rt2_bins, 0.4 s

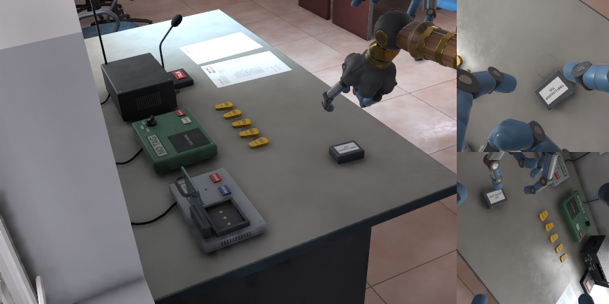R 570 -328 333, 49 55 -67, 84 -50 20, 195, tips 0 -110 179, 109 0 179, 0 109 179, -109 0 179. L 618 -131 180, 33 -41 -85, -78 -63 0, 105, tips 0 62 179, 40 0 179, 0 -62 179, 26 0 114. Camera 436 1052 830, 35 -75 -56, -93 -37 -8

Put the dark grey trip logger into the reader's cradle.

0 129 128 129 128 128 128 0 128 128 128 128 128 128 128 128 128 128 128 128 129 128 116 128 128 128 117 128 128 128 128 128 128 128 128 128 128 128 128
